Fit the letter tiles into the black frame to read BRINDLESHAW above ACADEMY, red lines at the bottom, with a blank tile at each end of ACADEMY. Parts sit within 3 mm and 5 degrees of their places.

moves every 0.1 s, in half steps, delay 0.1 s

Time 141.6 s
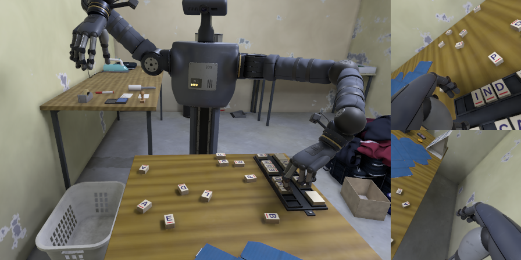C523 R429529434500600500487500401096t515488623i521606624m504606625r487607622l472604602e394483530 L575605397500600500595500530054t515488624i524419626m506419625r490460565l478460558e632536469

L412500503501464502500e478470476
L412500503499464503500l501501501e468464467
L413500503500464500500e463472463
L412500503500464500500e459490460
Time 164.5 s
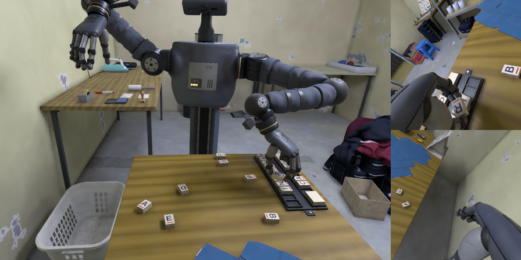C523 R429529434500600500487500401096t515488623i521606624m504606625r487607622l472604602e394483530 L568605408500600500415500552031t515477624i524431625m506431626r490458557l478459552e619550456

L512498481500464500500e480466480
L512500481500464500500e475470479
L512500481500464500500e476468481
L512500481500464500500e473470480
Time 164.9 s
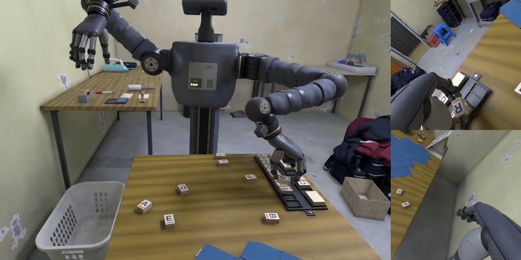C523 R429529434500600500487500401096t515488623i521606624m504606625r487607622l472604602e394483530 L570605404500600500404500526031t515477624i524431625m506431626r490458557l478459552e614544451

L510506481500466500500e476474481
L509512484500470500500e479486484
L508514486500476500500e483494489
L507516491500484500500e486498490
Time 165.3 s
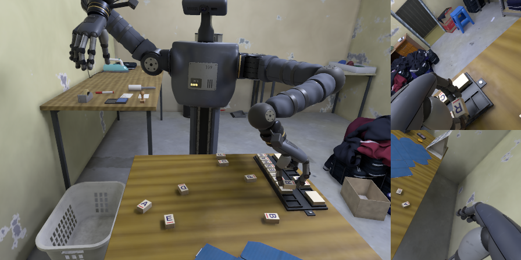C523 R428529434500600500487500401096t515488623i521606624m504606625r487607622l472604602e394483530 L572606400500600500400500501031t515477624i524431625m506431626r490458557l478459552e608539447

L504514494500490500500e493502494
L503512497500494500500e497504497
Le497502499
hold
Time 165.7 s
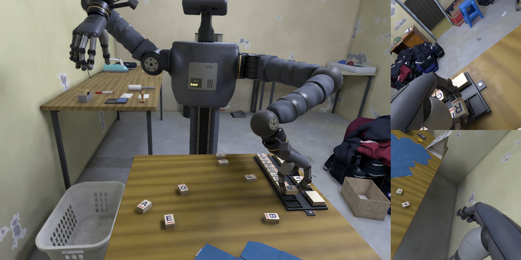C523 R428529434500600500487500401096t515488623i521606624m504606625r487607622l472604602e394483530 L574609398500600500400500491031t515477624i524431625m506431626r490458557l478459552e606539446

hold
hold
L498506501500498500500
L498512501
L498514501
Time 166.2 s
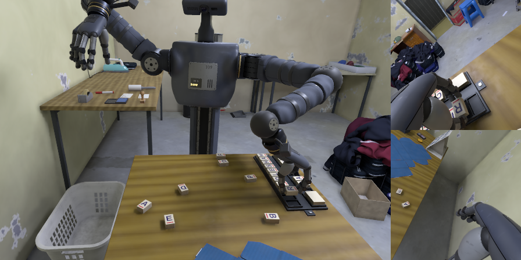C523 R429529434500600500487500401096t515488623i521606624m504606625r487607622l472604602e394483530 L574610398500600500400500490031t515477624i524431625m506431626r490458557l478459552e606539446

L500514500
L500512500
L500510500
L500510500
